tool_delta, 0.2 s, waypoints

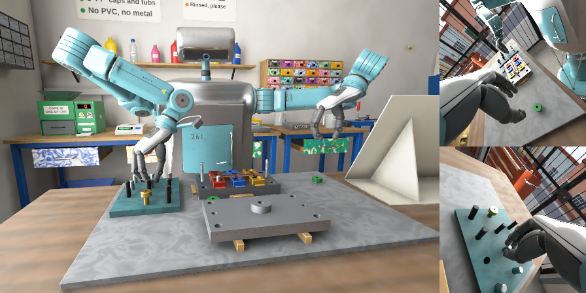R -181 204 595, 0 100 0, -76 0 -65, 7, tips 15 35 125, 24 57 126, 7 56 125. L 307 101 671, 0 100 0, 96 0 26, 41, tips 15 -18 124, 23 -74 126, 7 -74 125. Base. Camera 1136, 0 19 98, 100 0 0

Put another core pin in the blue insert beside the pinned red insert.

R500499499500500500493t500506498i500499500m500496499 Lt499501500i500500500m500500500 B500500500
